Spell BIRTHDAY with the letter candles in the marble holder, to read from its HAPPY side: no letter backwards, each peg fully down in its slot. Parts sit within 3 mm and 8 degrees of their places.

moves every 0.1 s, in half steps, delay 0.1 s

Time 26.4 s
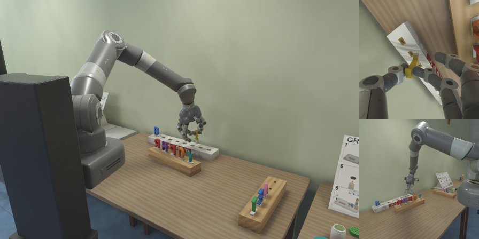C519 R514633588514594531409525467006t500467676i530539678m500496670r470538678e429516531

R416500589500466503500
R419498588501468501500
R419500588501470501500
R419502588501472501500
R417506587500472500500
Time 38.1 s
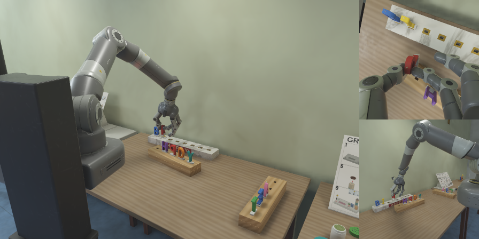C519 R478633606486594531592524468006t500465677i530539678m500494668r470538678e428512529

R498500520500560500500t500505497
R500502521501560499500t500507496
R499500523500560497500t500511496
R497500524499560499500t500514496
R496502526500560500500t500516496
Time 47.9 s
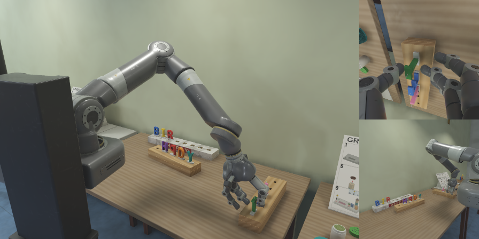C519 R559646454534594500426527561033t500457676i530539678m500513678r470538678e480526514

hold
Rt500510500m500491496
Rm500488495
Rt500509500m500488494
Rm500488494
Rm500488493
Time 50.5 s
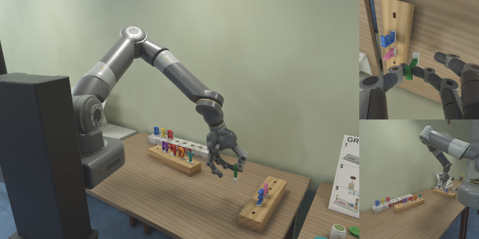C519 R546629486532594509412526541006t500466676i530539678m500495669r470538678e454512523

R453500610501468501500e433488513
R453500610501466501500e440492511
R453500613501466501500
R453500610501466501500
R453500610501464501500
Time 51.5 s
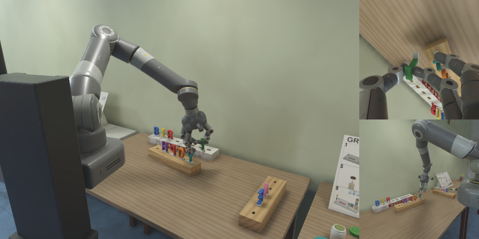C519 R519629548519595526406525478006t500466676i530539678m500495669r470538678e424510528

R457500612501466501500
R457500612501466501500
R456498613501468501500
R457498612500468500500
R456502613500468500500
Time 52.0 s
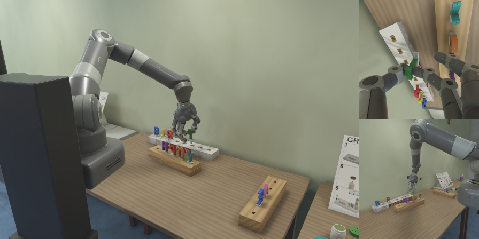C519 R507628579509595530417524449006t500466676i530539678m500495669r470538678e419514530

R457504614501472501500
R457510612501474501500e507542519
R460518609503476500500e510550522
R463534596503478500500e517556523
R471546578503482500500
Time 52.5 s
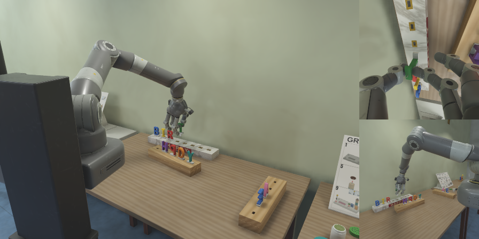C519 R495632610500595531433523429006t500466676i530539678m500495669r470538678e421525535

R484548545503490500500
R497538516503494500500
R500520500
R501506499
hold
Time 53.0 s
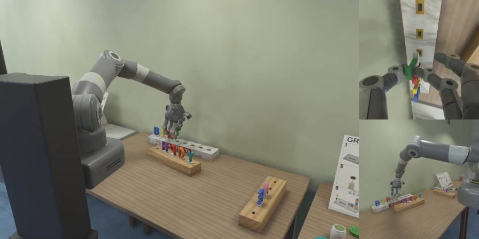C519 R492641618498595532439524424006t500466676i530539678m500495669r470538678e424535539

hold
hold
R500504500497502500500
R500508500496502502500
R500510500
R503508500
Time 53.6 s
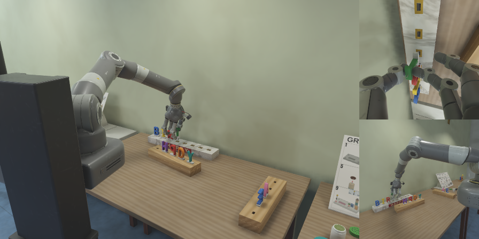C519 R492642619498595530438522424006t500466676i530539678m500495669r470538678e424536539

R500506500
R500508500
R500510500
R500510500
R500510500
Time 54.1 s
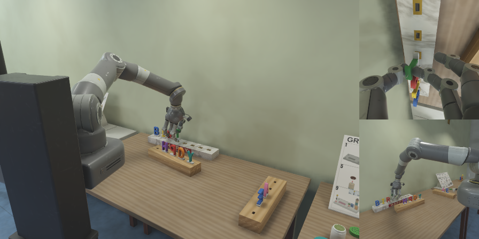C519 R492645619497595530438522424006t500466676i530539678m500495669r470538678e425538539

R500510500
R500510500
R500510500
R500510500
R500508500
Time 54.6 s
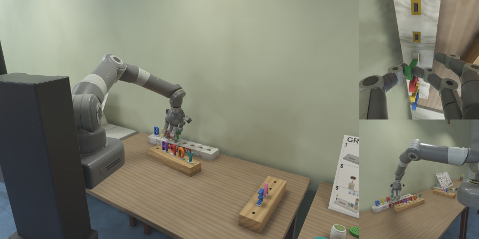C519 R492647619497595530438522424006t500466676i530539678m500495669r470538678e426540540

R500504500
hold
hold
Rt500485499m500512506
Rt500485500
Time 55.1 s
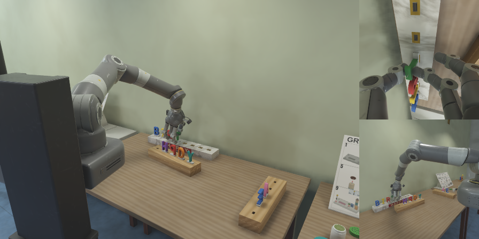C519 R492649619497595530438522424006t500466676i530539678m500495669r470538678e426540540

Rt500484500
Rt500492500m500510505
Rt500501500
Rt500505500m500505503
hold
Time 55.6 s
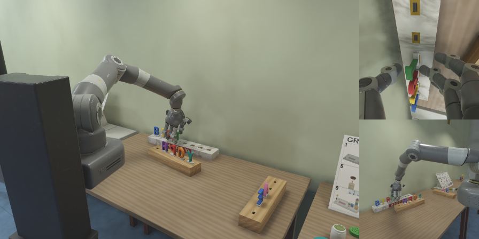C519 R492649619497595530438522424035t500453676i530539678m500511677r470538678e426540540

hold
Rt500502500
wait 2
R500480500
R499456499
R494426489500502500500
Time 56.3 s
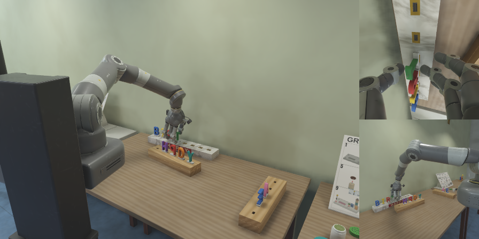C519 R492647619497595530438522425032t500457676i530539678m500512678r470538678e425539540

R486410471500506500500
R473416444501508501500
R458438417501510501500
R450466402501512501500e427428459
R446490396500510503500e431442460
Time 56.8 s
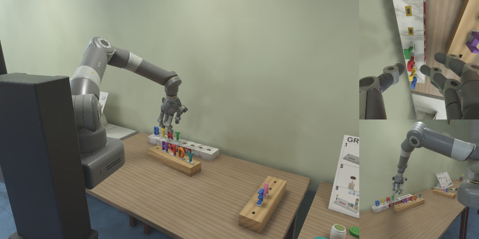C519 R486627607499595532434524429032t500457676i530539678m500512678r470538678e414519533

R447510397500510503500
R455520406499508501500
R469528432499506501500
R484530464
R494522486
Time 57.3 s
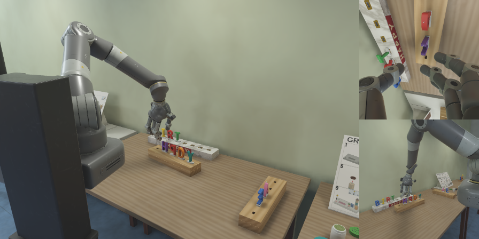C519 R473629582501594534428524435032t500457676i530539678m500512678r470538678e400507523

hold
hold
hold
R500522500
R499546499500502500500
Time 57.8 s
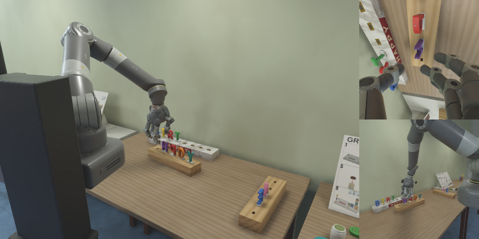C519 R472631581500594534427523435032t500457676i530539678m500512678r470538678e400508524

R499554499
R500550497e501534520
R500540497
R500528500
R500514500
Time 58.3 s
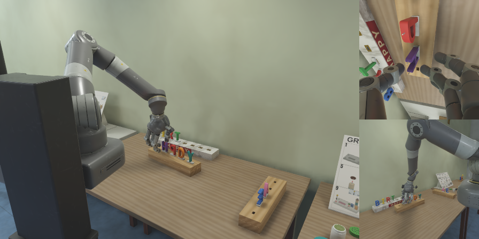C519 R472644580501594533427523436032t500457676i530539678m500512678r470538678e401516529

hold
hold
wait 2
Rt500510500m500488495
hold
Rm500488494
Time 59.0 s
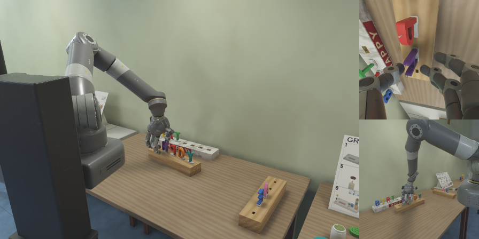C519 R472646580501594534427523436029t500458676i530539678m500510677r470538678e402517529

Rm500488493
Rm500489493
Rt500503499m500489493
Rt500505499m500489493
Rt500507498m500489493
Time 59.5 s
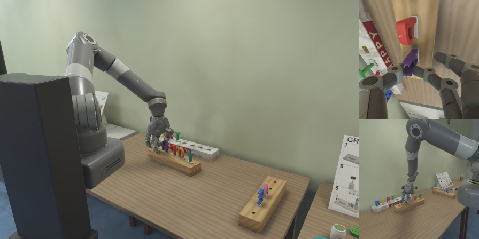C519 R472646580501594534427523436008t500465676i530539678m500496670r470538678e402517529

Rt500510498m500489493
Rt500512497
Rt500514497
hold
R500498500
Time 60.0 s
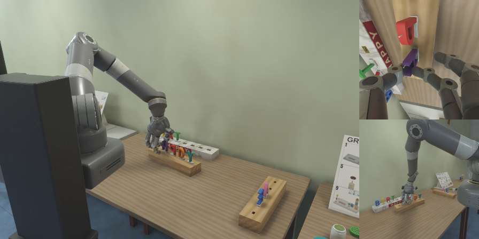C519 R472646580501594534427523436006t500466676i530539678m500495669r470538678e402517529

R500488500
R500478500
R500470500
R501468501
R517460517500496500500
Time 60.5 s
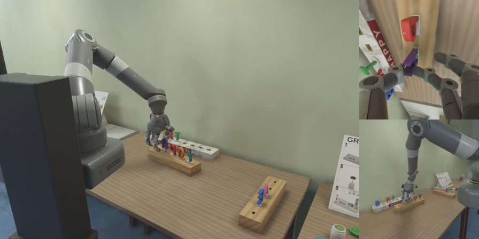C519 R472642580501594534427523436006t500467676i530539678m500496670r470538678e401514528

R533456538500494500500
R555466562500492500500e542518519
R571482582500488500500e561540533
R579498589500488500500e577552536
R579506589500488500500e584560535
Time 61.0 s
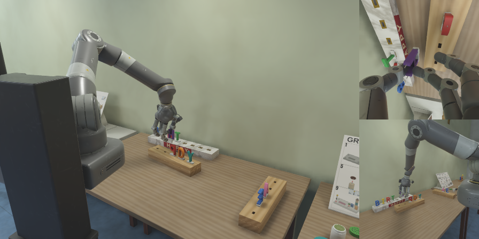C519 R483633593498594533431523431006t500467676i530539678m500496670r470538678e410516530

R568520577501488501500
R556534563503490500500
R535538539
R512534516
R500518503
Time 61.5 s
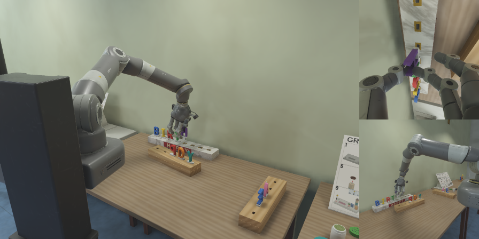C519 R500639612495595532438522425006t500467676i530539678m500496670r470538678e430532538

hold
hold
hold
R499504501501500499500
R500510503500502497500
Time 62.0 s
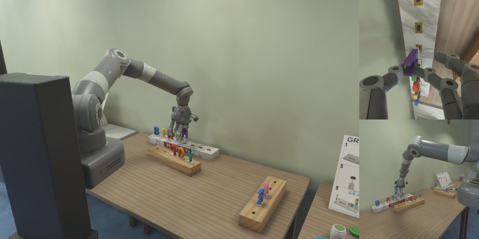C519 R500641612495594533438523425006t500467676i530539678m500496670r470538678e430534538

R501512501
R500508500
R500508500
R500510500
R500510500
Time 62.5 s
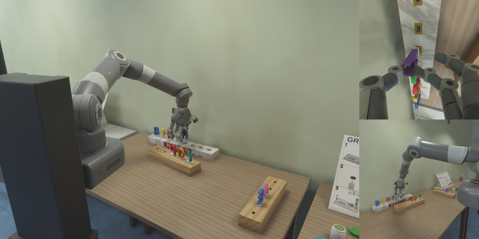C519 R500644613497594533438524426006t500467676i530539678m500496670r470538678e430535538

R500510500
R501508499
R501510499
R500510500
R500508500
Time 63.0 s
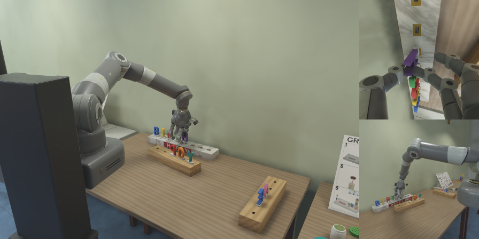C519 R500647612497594533438524426006t500467676i530539678m500496670r470538678e430537539

R500508500
R500510500
R500508500
hold
Rt500501499
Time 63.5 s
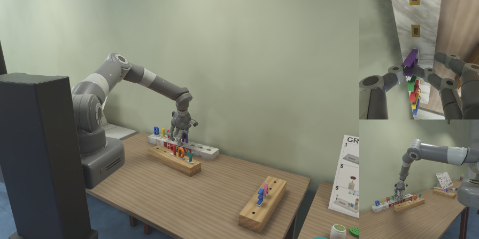C519 R500649613497594533438524426006t500467676i530539678m500496670r470538678e431538539

hold
Rt500495499m500500501
Rt500486499m500512506
Rt500485499m500512506
Rm500512506
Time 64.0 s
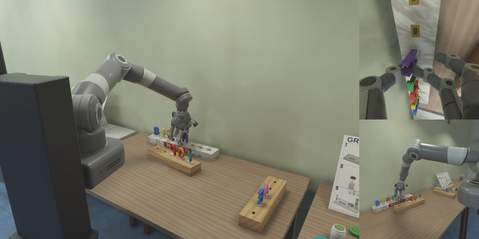C519 R500649613497594533438524426013t500460676i530539678m500496671r470538678e430539539

Rt500499500m500510504
Rt500505501m500508504
hold
Rt500505500m500502501
Rt500503500
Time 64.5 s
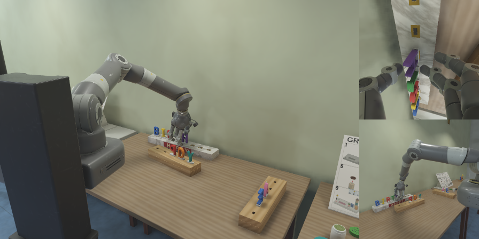C519 R500649613497594533438524426035t500454676i530539678m500512678r470538678e431539539

hold
hold
R500480500
R500458497
R498430487500502500500
R497412470500506500500
